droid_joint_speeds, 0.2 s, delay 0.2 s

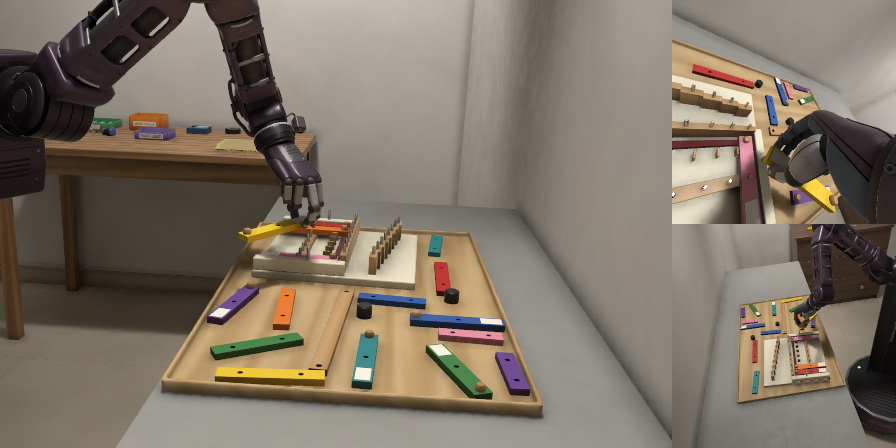R joints -13 136 -19 128 -96 67 -32, 309 -441 106, 2 -1 -100, -25 -97 0, 18, tips 13 22 105, 20 53 106, 5 54 106, -8 34 49, -18 34 44. Torso joints 543. Base. Camera -559 -1074 401, 80 53 -27, 56 -83 4

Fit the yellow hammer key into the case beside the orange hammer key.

[0.24, -0.10, -0.14, 0.22, -0.72, -0.45, -0.71, 0.95, 0.000, 0.000, 0.000, 0.000, 0.000, 0.000, 0.000, 0.000, 0.000, 0.000, 0.000, 0.000, 0.000, 0.000, 0.000, 0.004, 0.000, 0.000, 0.00]
